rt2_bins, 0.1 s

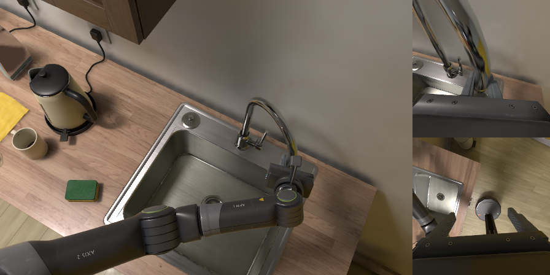R 591 89 1481, 0 0 -100, 0 -100 0, 110. L 669 621 1133, 16 79 -59, 98 -20 0, 23. Camera 465 247 2039, -3 42 -91, 100 8 1

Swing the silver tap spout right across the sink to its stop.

0 128 128 128 128 128 128 0 127 127 128 128 128 129 255
